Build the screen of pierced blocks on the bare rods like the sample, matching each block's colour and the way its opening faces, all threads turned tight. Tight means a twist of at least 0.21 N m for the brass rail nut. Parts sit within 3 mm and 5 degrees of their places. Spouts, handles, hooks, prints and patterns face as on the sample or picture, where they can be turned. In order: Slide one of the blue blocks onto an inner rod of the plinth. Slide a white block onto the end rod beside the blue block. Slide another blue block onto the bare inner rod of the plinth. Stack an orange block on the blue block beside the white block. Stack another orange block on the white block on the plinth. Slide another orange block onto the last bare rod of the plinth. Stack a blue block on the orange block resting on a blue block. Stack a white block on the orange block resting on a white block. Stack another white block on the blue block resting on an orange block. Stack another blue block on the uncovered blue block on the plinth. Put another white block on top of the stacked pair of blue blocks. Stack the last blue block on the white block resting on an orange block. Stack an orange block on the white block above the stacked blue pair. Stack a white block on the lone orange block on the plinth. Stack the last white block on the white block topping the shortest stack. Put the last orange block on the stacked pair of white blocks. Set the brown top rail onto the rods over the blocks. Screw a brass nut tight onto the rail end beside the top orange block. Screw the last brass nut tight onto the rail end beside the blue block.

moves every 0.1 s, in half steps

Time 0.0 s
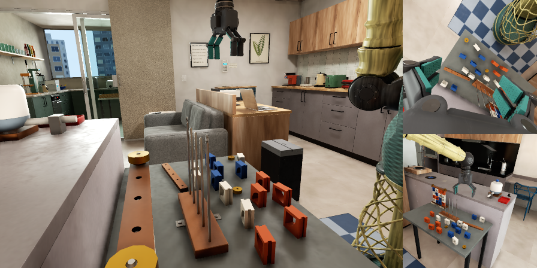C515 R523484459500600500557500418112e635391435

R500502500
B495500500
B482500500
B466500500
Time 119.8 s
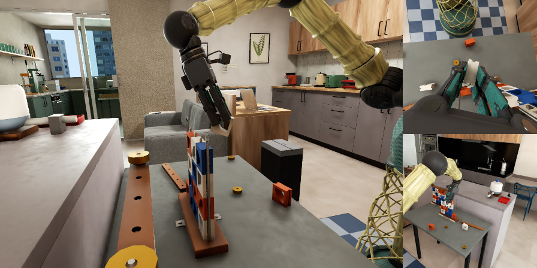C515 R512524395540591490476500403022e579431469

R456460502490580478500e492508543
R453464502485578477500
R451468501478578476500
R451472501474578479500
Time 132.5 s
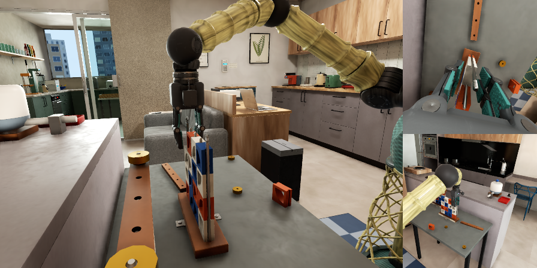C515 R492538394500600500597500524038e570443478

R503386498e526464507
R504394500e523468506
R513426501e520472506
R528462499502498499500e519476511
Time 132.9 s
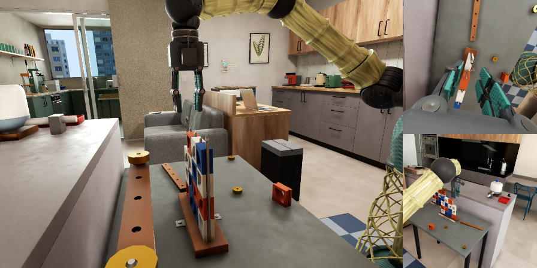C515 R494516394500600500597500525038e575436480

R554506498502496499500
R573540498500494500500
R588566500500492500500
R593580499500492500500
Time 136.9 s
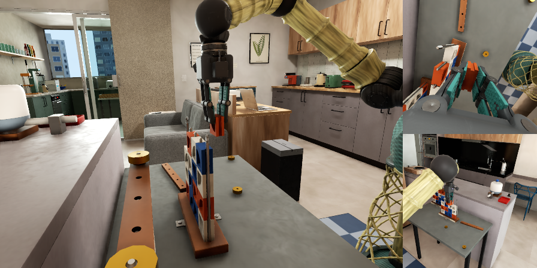C515 R508522395501600498596500529022e579433488

R420424497487508499500e487516499
R424440497489506498500
R441470498492504498500
R463496498
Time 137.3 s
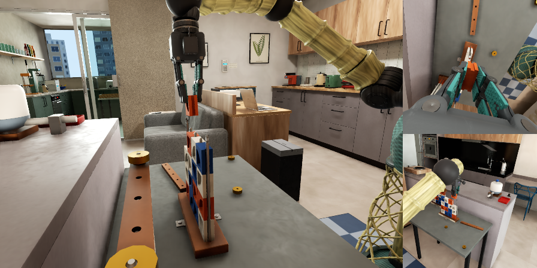C515 R494512394503599490597499525022e575438486

R484504498
hold
R502502499
hold
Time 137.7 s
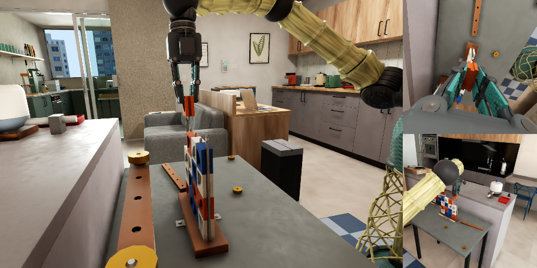C515 R493512394502599490597500525022e574438485

hold
hold
R502510499498500501500
R502522499
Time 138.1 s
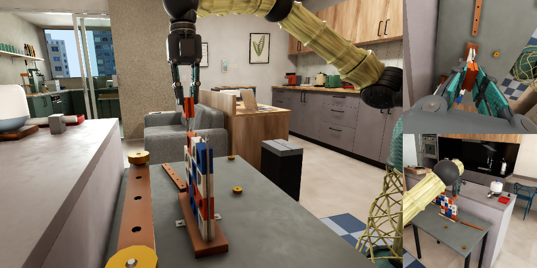C515 R493513394502599490597500525022e574439485

R502530499
R502530499
R503520501506500501500
R501510502509500503500
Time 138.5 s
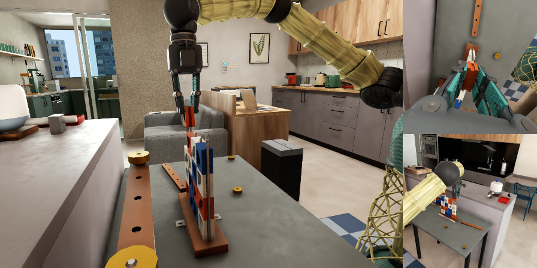C515 R493519394502600492597500525022e573440485

R501508497512500504500
R502514496515500505500
R501524497
R500536500
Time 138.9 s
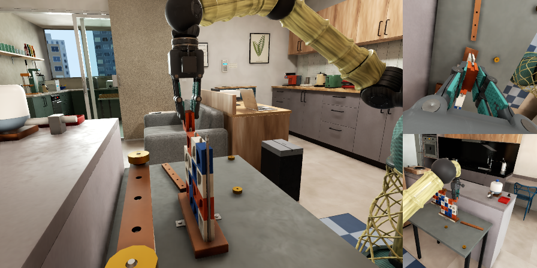C515 R493522394499600499597501525022e574438479

R501552502
R500562500
R500552500e488516500
R502530499500500500516
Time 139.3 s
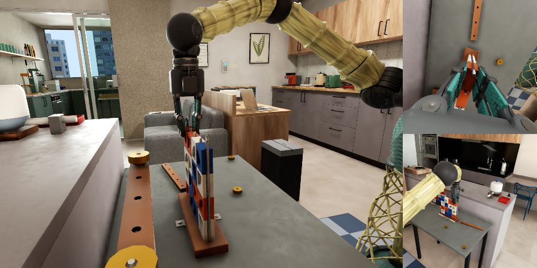C515 R493533394499600499597501525022e571441479

R502512499
hold
hold
R500498500
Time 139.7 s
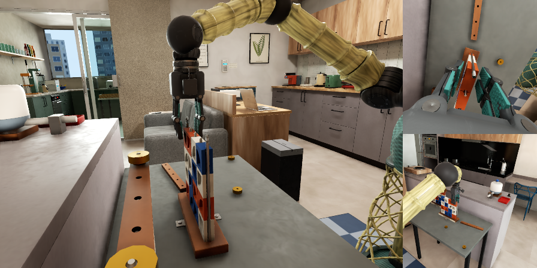C515 R493534394500600499597501525038e571442479

R500482500
R500464500
R503450501
R500448504
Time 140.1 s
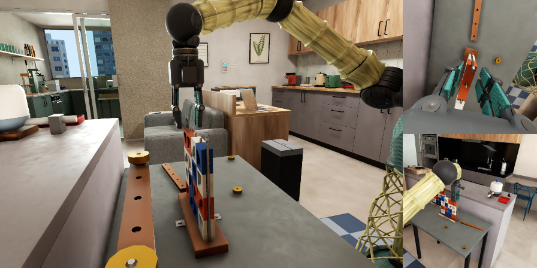C515 R493526394499600499597501525038e572440479

R493468526503498501500
R485498550506494501500
R476530577506492501500e496514548
R470554593504492500504
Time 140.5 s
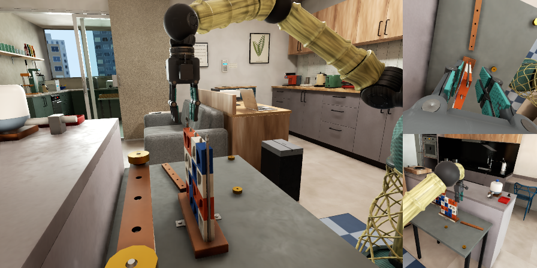C515 R489527407499600502596501529038e573440485

R468582587502490499500
R468600568497490499500
R469608556497492499500e473552539
R469610556497492499500e472556535
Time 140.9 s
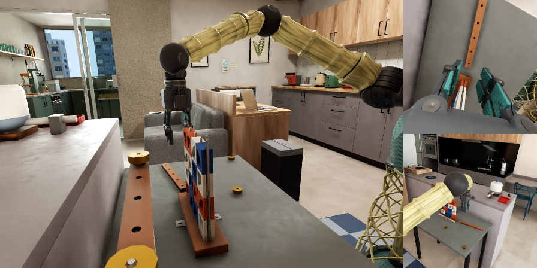C515 R482548421500600501594500535042e568450495

R470610560497492499500e476554530
R472606563500494500500e478554529
R473598561501494502500
R475590554
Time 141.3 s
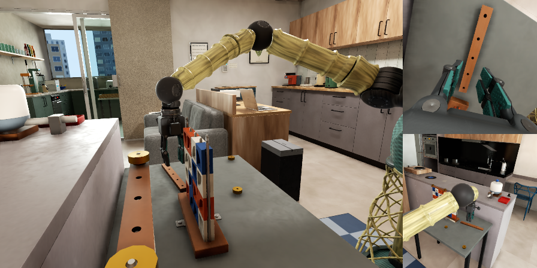C515 R475570435500600500592500540042e563463501

R483566537500496500500
R491540523500498500500
R497518509
hold
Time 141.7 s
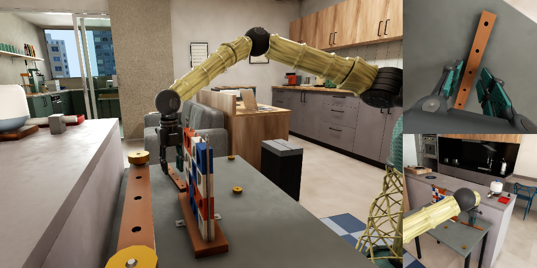C515 R473578439500600500591500541042e560468503

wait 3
R502498499
hold
hold
R502500499
hold
hold
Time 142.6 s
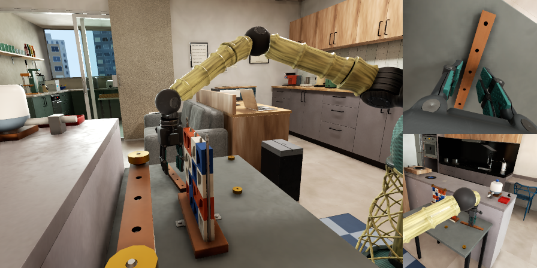C515 R473578439500600500591500541042e561468503

R502512499
R502524499
R502530499
R502524499500500500475
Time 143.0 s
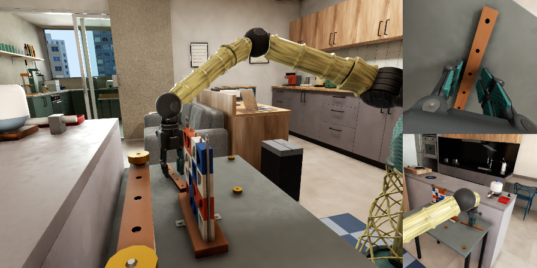C515 R474582439500600500591500541042e560469502

R502512499
hold
hold
hold
R500490500
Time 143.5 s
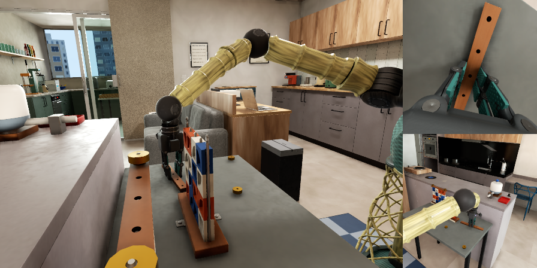C515 R474583439500600500591500541026e559470502

R503478498
R518464488e514478515
R536452479498500501500e520466520
R556434466497498499500e529450522
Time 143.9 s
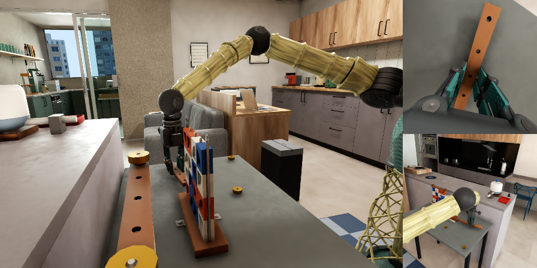C515 R477576437500600500591500541026e562466504

R572418456496498498500
R581412448498500497500
R579412442499504498500
R572412434502508499500e535436484
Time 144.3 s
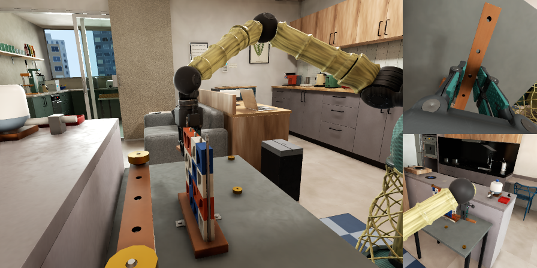C515 R493558427500600497591501540026e570452506

R566414429504512500500
R556418418507518500500
R546420408508520502500
R531422401506516501500e522450419
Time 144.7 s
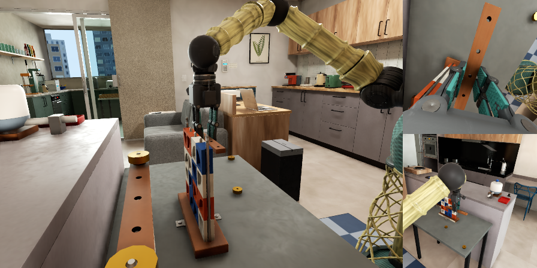C515 R505540410499600502596500529026e576438495

R517424398503512501500e513466420
R501430395499506498500
R488436393496502498500
R475450399494500499500
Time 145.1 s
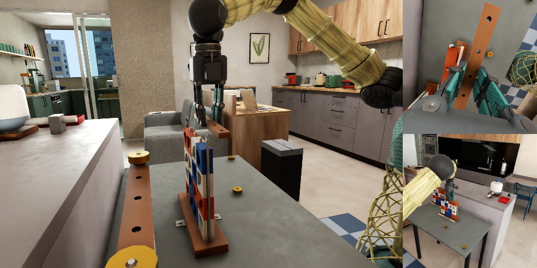C515 R506524387500600502597499524026e577434477

R463466414
R463490443
R472506471
R485506491
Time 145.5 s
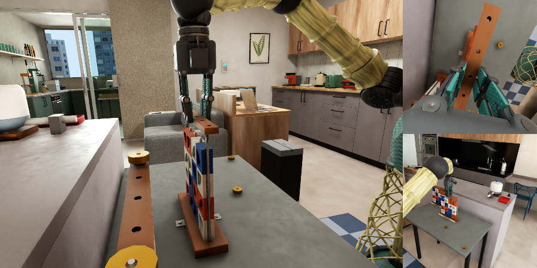C515 R499520374500600501597499524026e574437463

R496502498498500501500
hold
hold
hold
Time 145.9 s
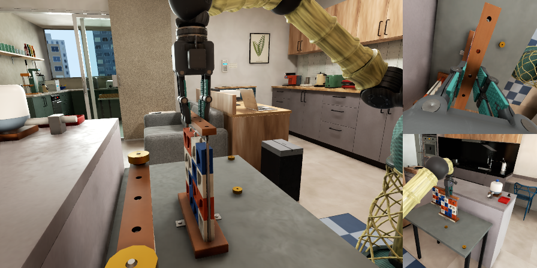C515 R498520373500600500597500524026e574438463

hold
R499502503
hold
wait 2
R502502499500498500500
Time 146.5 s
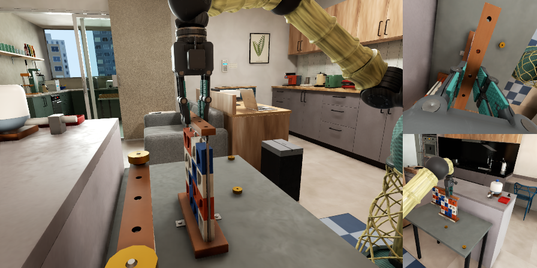C515 R498520374500600500597500524026e574438463

R502504499
R502508499
R500512500499500498500
R498514501496500491500
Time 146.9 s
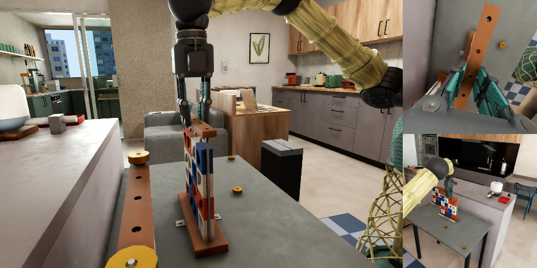C515 R498522374500600500597500525026e574438463

R497516502492500484500
R497518502494500487500e479528516
R499516503497500495500e488516510
R500518500
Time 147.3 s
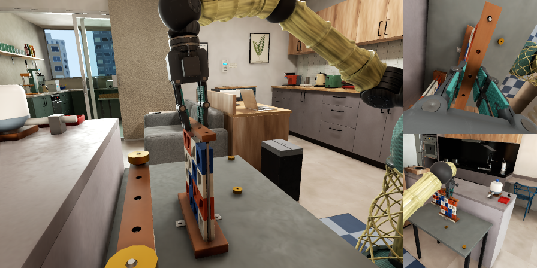C515 R498524374509600496597493525026e570444465

R500518500501500502500
R502518499507500510500
R504518500508500516500
R504510500506500513500
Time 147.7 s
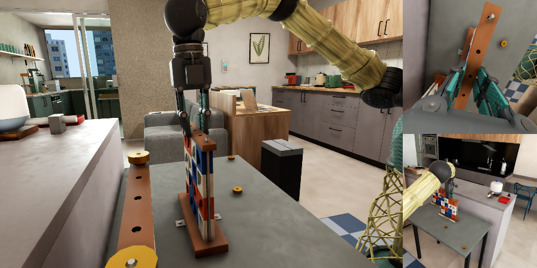C515 R498528374503600499597498525026e571442464

R502504499
hold
hold
R500504500501500502516
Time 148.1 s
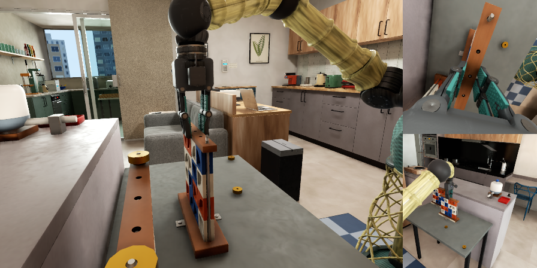C515 R498528374501600499597499525026e572441464

hold
hold
R502500499500500500500
R502496499
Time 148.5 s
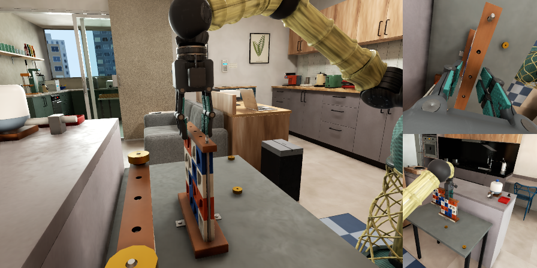C515 R498529374500600500597500525042e572441464

R502484499
R503472501
R510470505500496500500
R525478513500490500500
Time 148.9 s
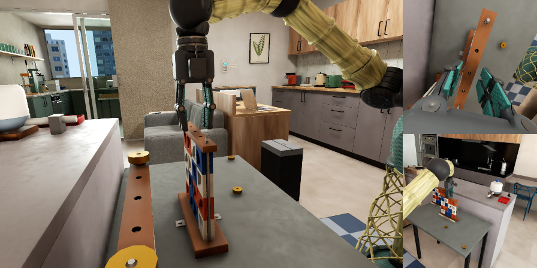C515 R498524374500600500597500525042e573439465

R547488529503478501500
R569496544503466501500
R576518551503462501500e517480577
R568546554504460502503e507496574
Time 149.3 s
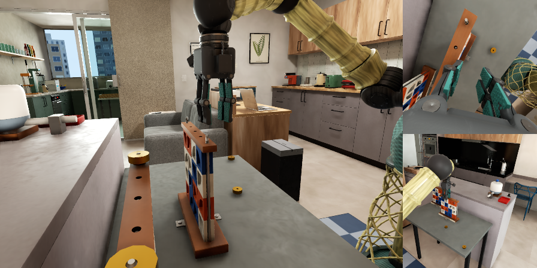C515 R512523383499600501589500546042e577434477

R553580552504460502500
R541602552503462501500
R534612549502462499500
R529614548502462499500e477542546
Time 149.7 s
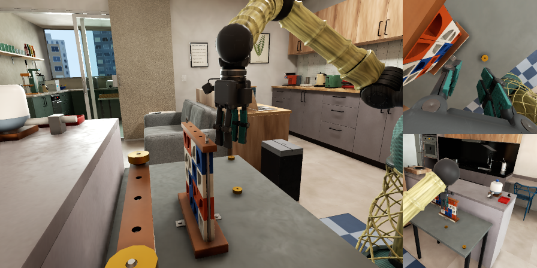C515 R521543394497600502571500570045e575438489

R527614549499458498500e473550551
R527610549497458495500e474554555
R522606545497466495500e476552544
R514596536498476497500e479544530
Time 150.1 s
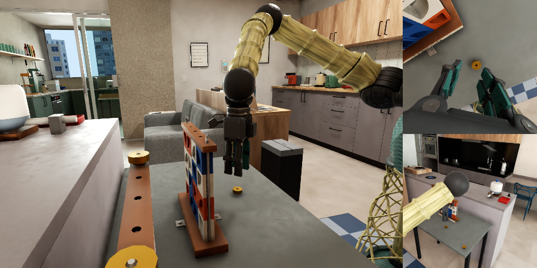C515 R526567404499600500548500588045e569450499

R509570525499488498500
R504540514
R502516506
R500504500500500500500
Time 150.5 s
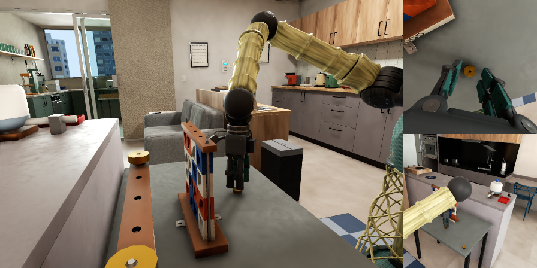C515 R527577408500600500543500590045e567454500

hold
hold
R502502499
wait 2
R501502497
hold
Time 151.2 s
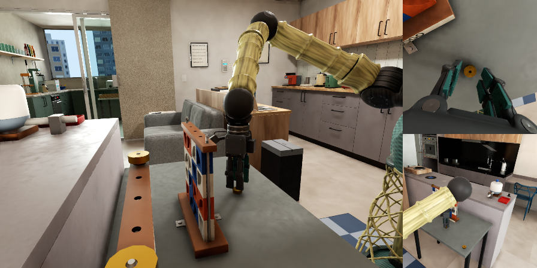C515 R527577408500600500543500590045e566455500

hold
hold
R502514499
R500526500
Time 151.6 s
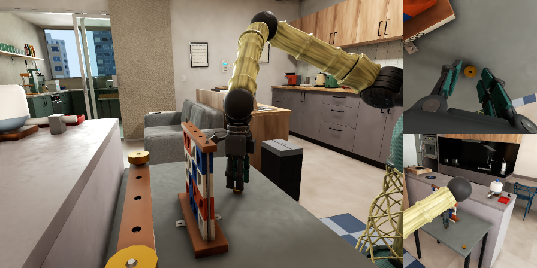C515 R527578407500600500543500590045e566455500

R500530500
R501526502500500500474
R502516499
R502506499
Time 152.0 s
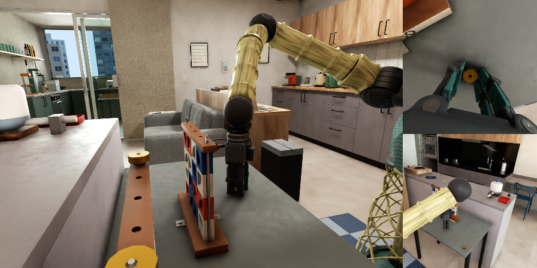C515 R527583408500600500543500590026e565457498

hold
R500498500
R500484500500500500492
R502462499e515484519
